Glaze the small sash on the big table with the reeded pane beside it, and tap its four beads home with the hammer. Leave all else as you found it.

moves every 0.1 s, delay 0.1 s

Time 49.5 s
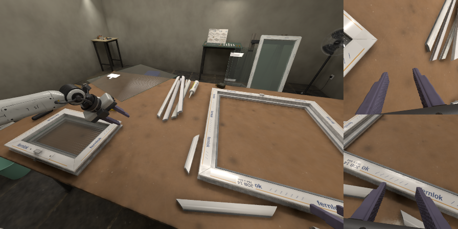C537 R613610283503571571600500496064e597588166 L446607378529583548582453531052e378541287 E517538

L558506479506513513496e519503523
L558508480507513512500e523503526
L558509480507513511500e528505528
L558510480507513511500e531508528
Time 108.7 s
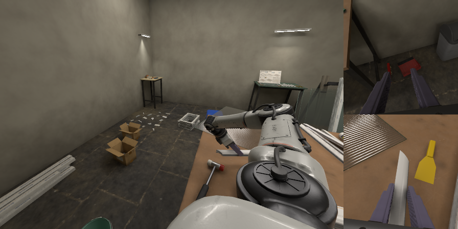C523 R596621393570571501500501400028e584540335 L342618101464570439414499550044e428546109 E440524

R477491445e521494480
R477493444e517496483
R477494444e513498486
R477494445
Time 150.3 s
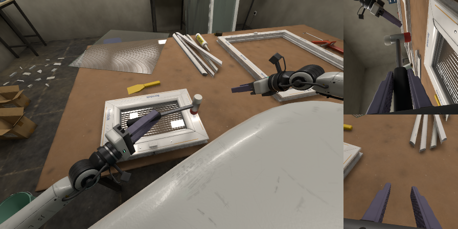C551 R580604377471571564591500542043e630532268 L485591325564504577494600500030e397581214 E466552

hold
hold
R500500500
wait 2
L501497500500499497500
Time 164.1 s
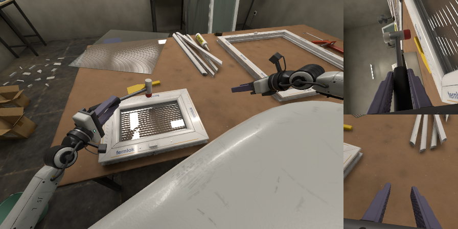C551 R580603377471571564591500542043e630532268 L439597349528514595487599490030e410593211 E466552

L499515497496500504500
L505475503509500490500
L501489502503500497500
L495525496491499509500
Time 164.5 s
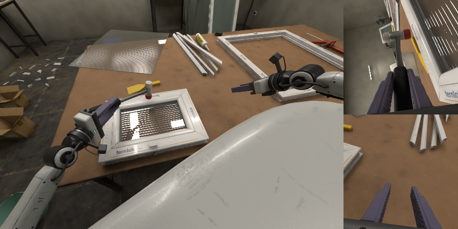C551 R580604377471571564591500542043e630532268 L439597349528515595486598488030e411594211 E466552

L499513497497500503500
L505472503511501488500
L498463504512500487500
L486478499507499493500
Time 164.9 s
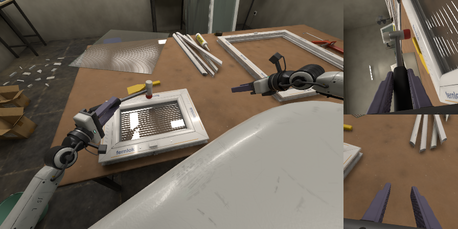C551 R580604377471571564591500542043e630532268 L439593349528508596493600494030e408592211 E466552

L482496495
L480495496e460461502
L480497496e455446507
L476497494501499498500e463447507
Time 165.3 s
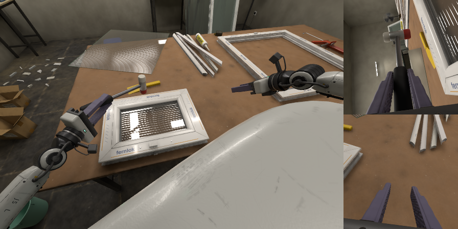C551 R580603377471571564591500542043e630532268 L430593348528507596493600495030e392576211 E466552

L478497493
L479495495
L480495496502500499500
L480495496503500498500
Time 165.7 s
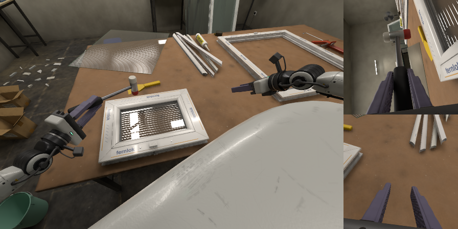C551 R580604377471571564591500542043e630532268 L421592345528507596494600495030e384562212 E466552

L480496495
L480501495500499500500
L484526494491499509500
L490544494486500515500
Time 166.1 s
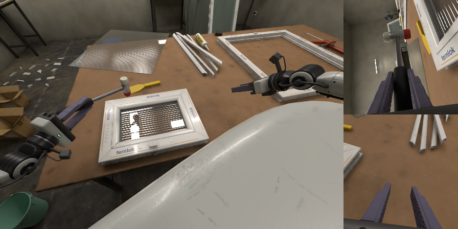C551 R580603377471571564591500542043e630532268 L413596343527514595488599489030e382556211 E466552

L499511498499500502500
L505471504512500488500
L500491501503499497500
L496529495490500510500
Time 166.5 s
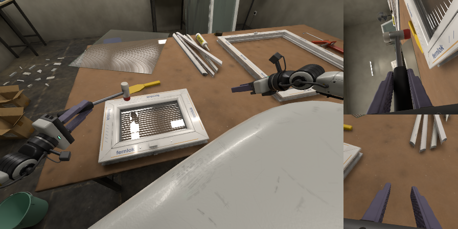C551 R580603377471571564591500542043e630532269 L412601342526520594484597484030e382557211 E466552

L499510498498500503500
L505474504510500490500
L501491502503500498500
L496527495491500509500
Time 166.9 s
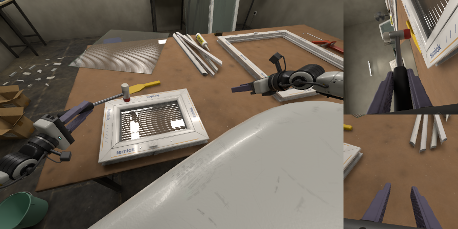C551 R580603377471571564591500542043e630532268 L412598343527515595486598488030e382557211 E466552

L499509497498500501500
L505470503512500487500e500498502
L505463506512500488500e499495502
L503482502e500498502
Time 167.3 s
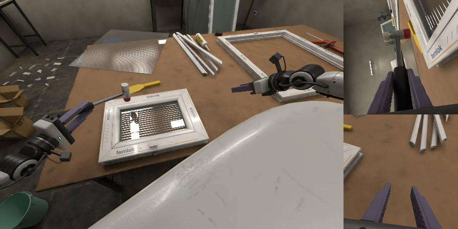C551 R580604377471571564591500542043e630532268 L413594343528508596493600494030e382556212 E466552

L501499499e500501500
L500496500503500498500e500500499
Le501502501
hold
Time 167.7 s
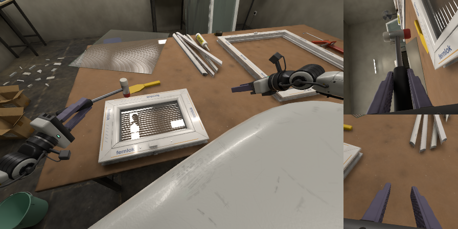C551 R580603377471571564591500542043e630532268 L413593343528507596493600494030e382556212 E466552

L500499500
L503498501
L518497504
L534497508502500498500
L543497510
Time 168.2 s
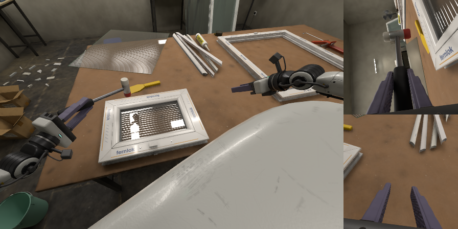C551 R580604377471571564591500542043e630532268 L420593345527508596493600494030e384562212 E466552

L542496510503501497500
L536493508
L530493506504500498500
L528494505
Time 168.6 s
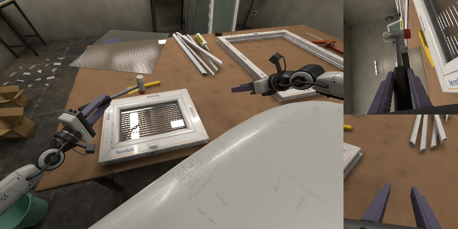C551 R580604377471571564591500542043e630532268 L433593349528506596494600495030e392574215 E466552

L529494505
L529493505
L529494505
L547494510502501497500e512492532
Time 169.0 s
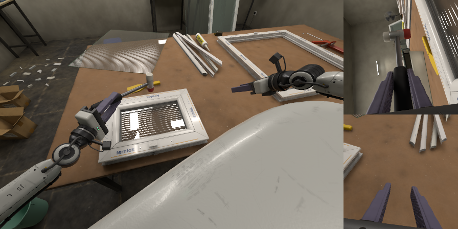C551 R580604377471571564591500542043e630532268 L445593352527506596494600496030e393571223 E466552

L566495515e522489547
L554517509495502505500e518473548
L518544498486502515500e507451541
L495519498494501506500e499467518
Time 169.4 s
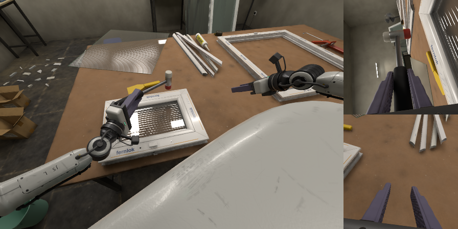C551 R580604377471571564591500542043e629532268 L465602355526519595483597485030e399556244 E466552

L499471504511500489500e498507494
L499486501504500495500e498504496
L496526496491499510500e503479512
L499517497495500506500
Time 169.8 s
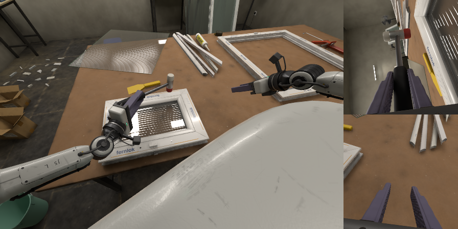C551 R580603377471571564591500542043e630532269 L464603355526521594482597483030e400551246 E466552

L505472504511501489500
L499486502505500495500
L494525496492499510500
L500514497496500505500
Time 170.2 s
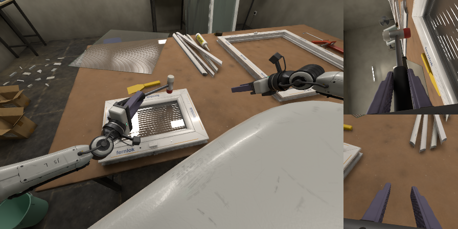C551 R580603377471571564591500542043e630532269 L464601356526518595484598486030e400551247 E466552

L506472503510501488500
L503462505512500486500
L501479502
hold
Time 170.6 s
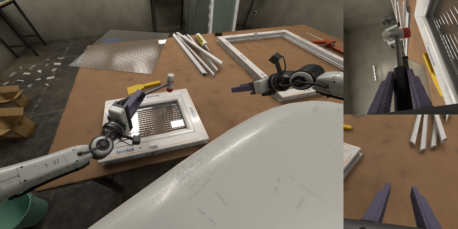C551 R580604377471571564591500542043e630532269 L465594356528508596493600494030e399557243 E466552

L501497501502500499500
hold
hold
hold
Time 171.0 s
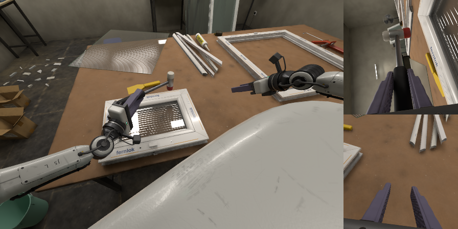C551 R580604377471571564591500542043e630532268 L465594357528507596493600494030e399557243 E466552

hold
L501498499
L502497499
hold
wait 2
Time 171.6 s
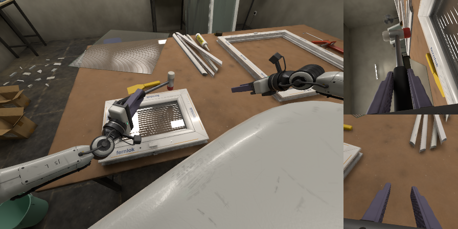C551 R580604377471571564591500542043e630532268 L466593356528507596493600494030e399557243 E466552

L500495500502499497500
L500498500501497498500
L497523497493498508500
L496543494487500515500e506472518
L500509498499501502500
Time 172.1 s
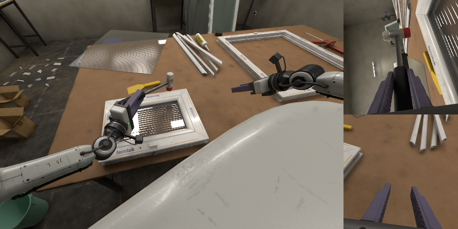C551 R580604377471571564591500542043e630532269 L465601356524519595484598485030e401550248 E466552

L505471504512501488500
L499492501503500497500
L494529495490499511500
L500509498498500503500
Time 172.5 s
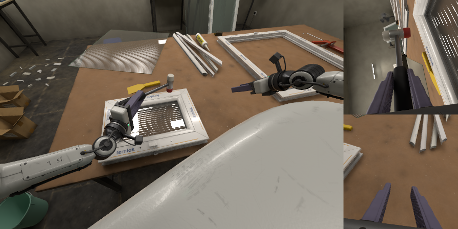C551 R580603377471571564591500542043e630532269 L464602356523520595481597484030e401550248 E466552

L506476503509501489500
L499492501502500498500
L494527495491500510500
L500506498499501501500
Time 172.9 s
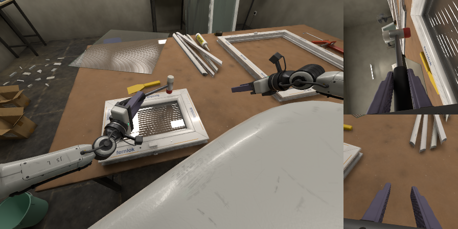C551 R580603377471571564591500542043e630532269 L464602355523520595483597483030e401550248 E466552

L506471503511500487500
L505463506512499488500
hold
hold
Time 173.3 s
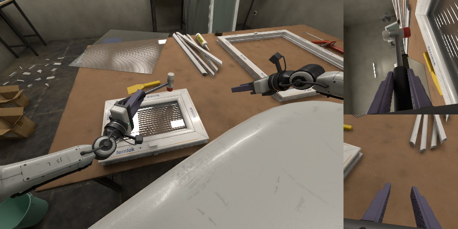C551 R580603377471571564591500542043e630532269 L466594357525508596493600493030e400555245 E466552

hold
L467499487503500496500e480498478
L433500473505500495500e463500453
L415503467506498495500e462502443
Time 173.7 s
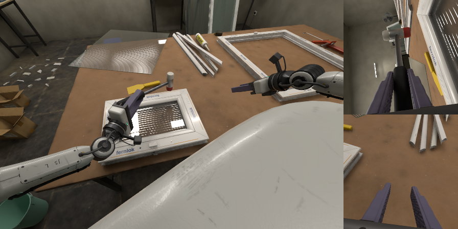C551 R580604377471571564591500542043e629532268 L456594353527506596495600495030e391554235 E466552

L418504467505498495500e470499445
L419504468504498495500e477494453
L418504468504497495500e482489460
L418503468505497494500e488490468
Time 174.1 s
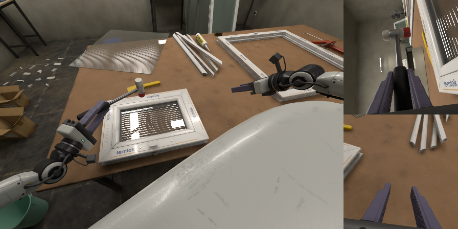C551 R580604377471571564591500542043e630532268 L422596338527499596501600501030e381551215 E466552

L423508470e492490476
L451530480494498507500
L481546492487498515500
L498510499498499502500
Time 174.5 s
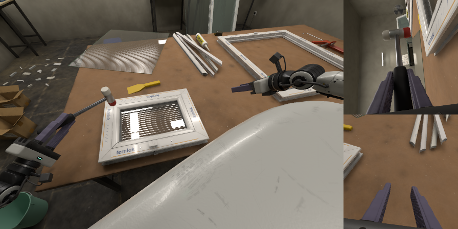C551 R580603377471571564591500542043e630532268 L396608328524509597492599493030e379548210 E466552

L502472500511500488500
L499491500503499497500
L498529498490500510500
L500510499497500503500
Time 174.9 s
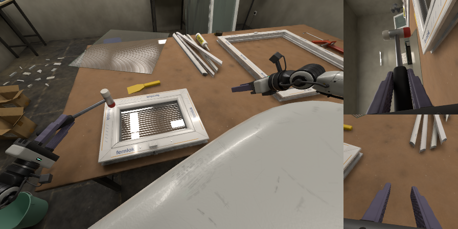C551 R580603377471571564591500542043e630532269 L396606328524507597495600494030e379548210 E466552

L502475501510500490500e501500500
L500492500503500498500
L499526498492501509500
L500508499499500502500
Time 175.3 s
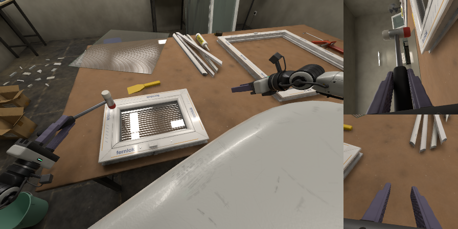C551 R580604377471571564591500542043e630532269 L396608328524508597494600493030e379548210 E466552

L503470496511499488500
L509460467512500487500
L514480439
L510521450494500506500
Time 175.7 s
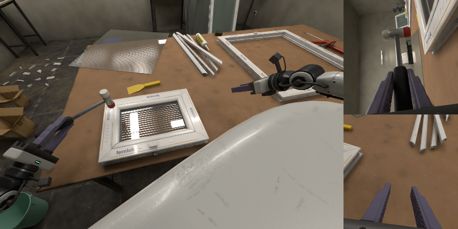C551 R580604377471571564591500542043e630532268 L399599318524497597504600503030e377547197 E466552

L503542481488500514500
L502511499498501503500
L502471502512500488500
L500492500504499497500
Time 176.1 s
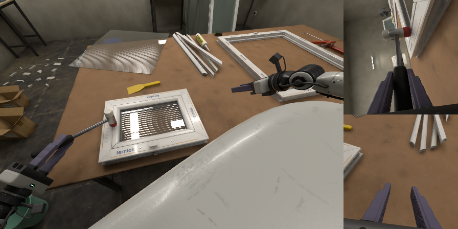C551 R580604377471571564591500542043e630532268 L401605310525505597496600496030e377548193 E466552

L498530497491500510500
L500509499498501503500
L501474501509500490500
L500492501502499498500
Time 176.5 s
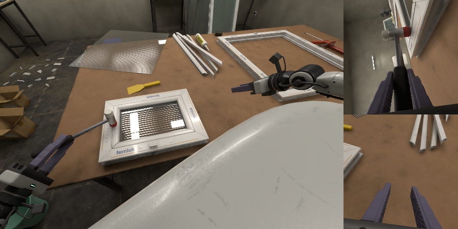C551 R580604377471571564591500542043e630532268 L401604310524503597498600498030e377548193 E466552

L499527498492500509500
L500508499499501501500
L503470496511500487500
L510460468513499487500e499490470
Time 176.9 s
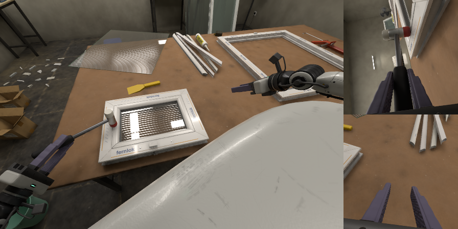C551 R580604377471571564591500542043e630532268 L401607310525506597496600495030e378548192 E466552

L515481439507500493500
L509520451494501507500
L502542481487500514500
L501511499498500503500
